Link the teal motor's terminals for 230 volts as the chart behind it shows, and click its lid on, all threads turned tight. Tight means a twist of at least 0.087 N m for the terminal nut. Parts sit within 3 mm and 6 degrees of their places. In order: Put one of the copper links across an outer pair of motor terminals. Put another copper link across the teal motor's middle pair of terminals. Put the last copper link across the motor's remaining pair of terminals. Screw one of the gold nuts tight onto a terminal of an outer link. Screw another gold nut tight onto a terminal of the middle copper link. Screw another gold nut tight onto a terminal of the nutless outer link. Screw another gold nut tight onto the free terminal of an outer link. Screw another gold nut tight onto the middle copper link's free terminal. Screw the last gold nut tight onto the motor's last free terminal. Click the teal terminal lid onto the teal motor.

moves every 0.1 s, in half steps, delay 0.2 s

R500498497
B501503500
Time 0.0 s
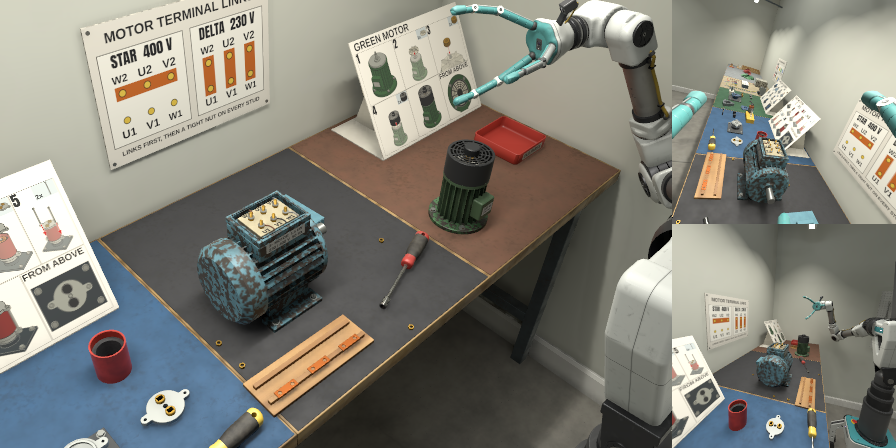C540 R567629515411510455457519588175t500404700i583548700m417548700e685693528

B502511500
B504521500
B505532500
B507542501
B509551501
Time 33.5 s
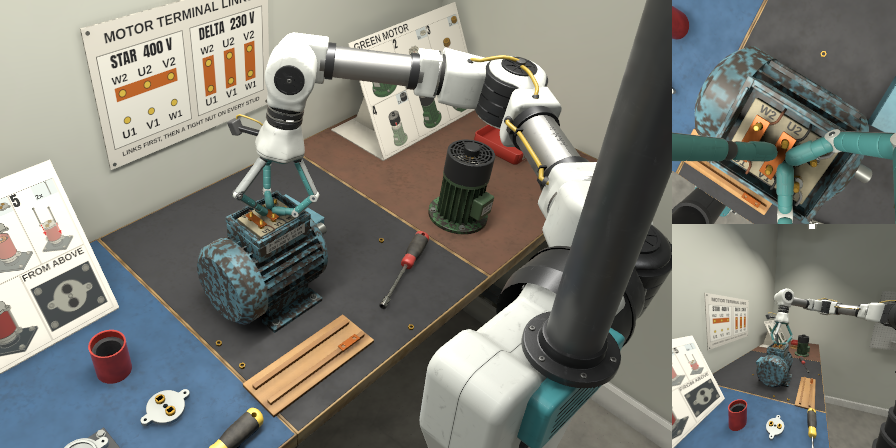C540 R479692478487599491569516570007t500486666i506505666m493505665e578628487

Ri508503502m493503502
R500498497t500497501i505502501
Rt500498501
Rt500498501
Rt500500501
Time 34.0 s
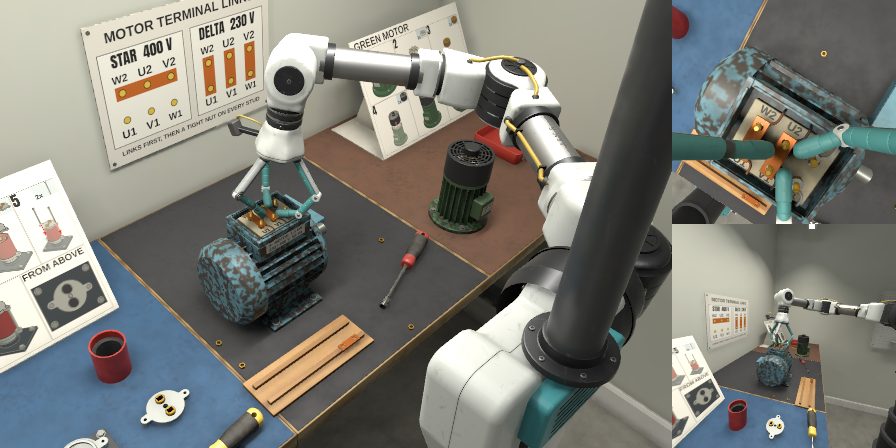C540 R479693478487599491569516570021t500483667i515509668m485509667e578628487

Rt500501500
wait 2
R500484497t500497499i503502500m497502500
R501466496500498500500
R508442489503486500500t500497500i502501500
R520428477506470500500
R541438456511442500500
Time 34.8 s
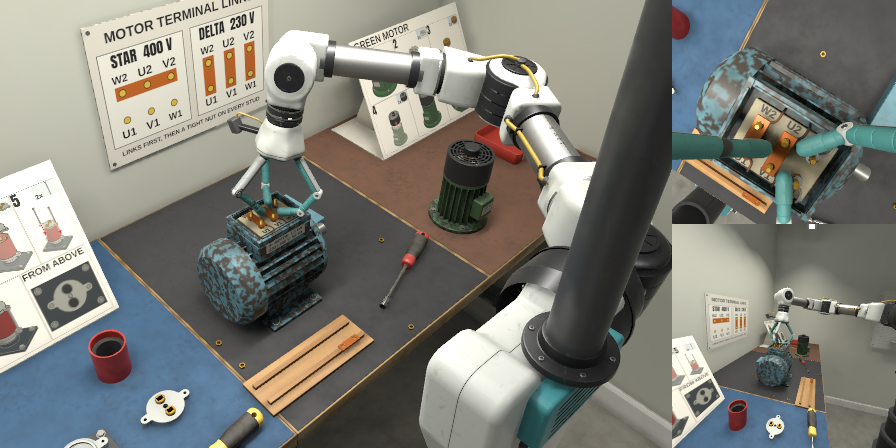C540 R480688477487599491568516572028t500480667i518510668m482510667e578626487

R561464436516416499500
R578502422517398497500e545496503
R586534416516392496500
R587564415511394494500
R585584418510398493500
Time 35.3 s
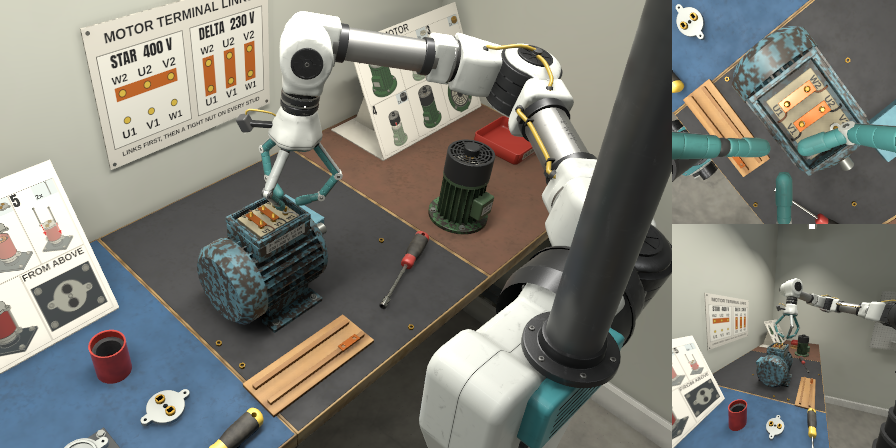C540 R491682467491599495523507597028t500479668i518510668m482510667e585623488

R579598423507406493500
R572608430507416493500
R562618438506426494500
R552624447504438496500e516552499
R539626460501456496500e514548500
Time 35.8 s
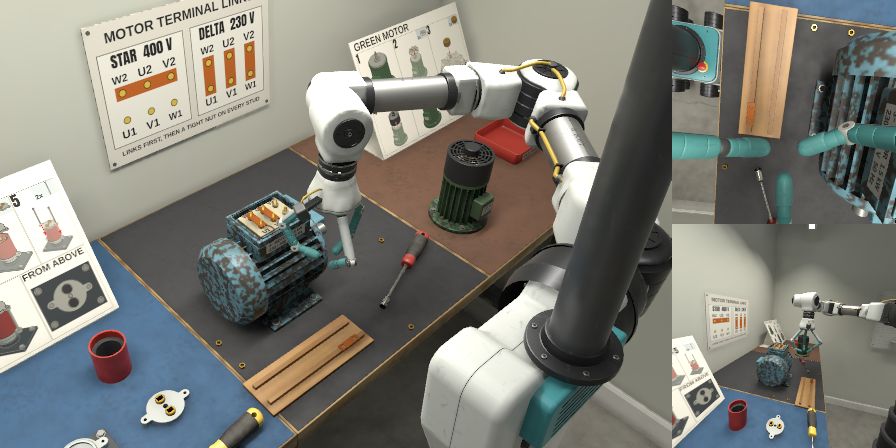C540 R509702451498600499453500588028t500479668i518510668m482510667e592632488

R528620472500472497500e508550497
R515596482
R508566489
R503536494
hold
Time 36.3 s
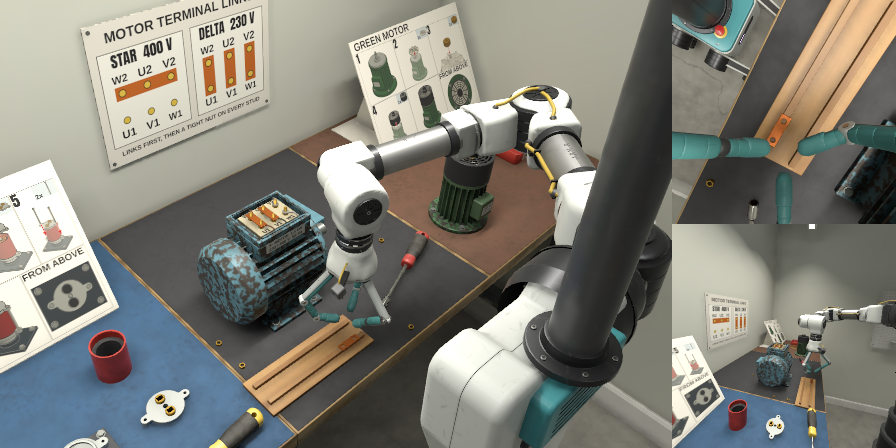C540 R517729444501600499431501572028t500479668i518510668m482510667e592642488

hold
hold
hold
R499510499
R499524499
R499534499
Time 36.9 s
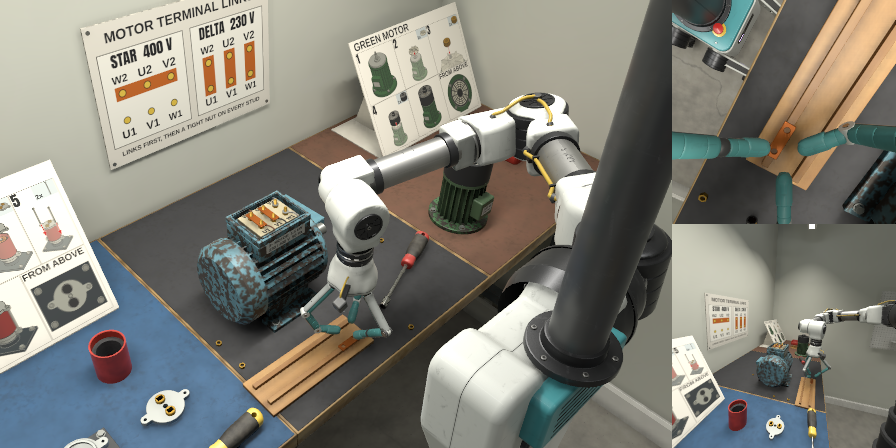C540 R517731444500600499431501572028t500479668i518510668m482510667e592643488

R499536499
R500530500
R500526497
R499514499501500501500
R499506499
